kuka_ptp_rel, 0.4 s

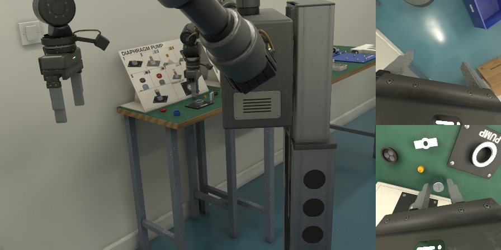R joints 5 102 -42 78 -56 19 90, 256 -767 32, 0 0 -100, 19 98 0, 40. L joints 149 41 -135 112 -75 38 148, 454 358 315, 0 0 -100, 0 100 0, 110. Torso joints 681. Base. Camera 133 1213 563, 8 -94 -33, -100 -6 -7

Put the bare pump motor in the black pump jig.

R: PTP_REL {A1 -0.15, A2 -0.20, A3 0.14, A4 -0.25, A5 -0.05, A6 -0.01, A7 -0.17}
R: GRIP(0.0)
